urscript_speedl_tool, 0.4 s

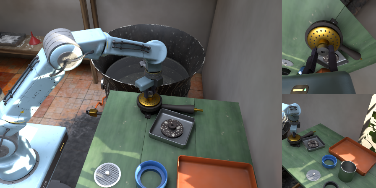R 48 665 748, 0 100 -1, 77 0 64, 28. Camera 759, 0 67 74, 100 0 0

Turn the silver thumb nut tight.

speedl(in_tool([-0.026, -0.011, -0.002, -0.01, 0.00, 2.11]), a=5)
rq_move(254)
